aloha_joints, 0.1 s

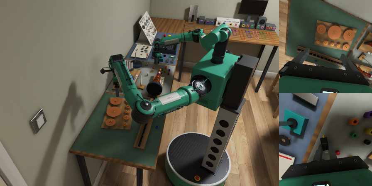R joints 94 40 -112 71 -80 72 149, 715 -341 36, 1 0 -100, -86 51 0, 21. L joints 120 74 -101 106 103 -105 66, 499 457 283, 0 0 -100, 55 -84 0, 110. Torso joints 574. Base. Camera -252 1263 1116, 46 -63 -62, -81 -59 1
[2.098, 1.297, -1.768, 1.845, 1.793, -1.829, 1.144, 1.00, 1.649, 0.701, -1.958, 1.231, -1.397, 1.264, 2.605, 0.19, 0.574, 0.000, 0.000, 0.000]

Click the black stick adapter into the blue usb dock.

[2.091, 1.288, -1.765, 1.847, 1.806, -1.823, 1.118, 0.64, 1.706, 0.780, -1.923, 1.351, -1.382, 1.291, 2.412, 0.00, 0.575, 0.000, 0.000, 0.000]
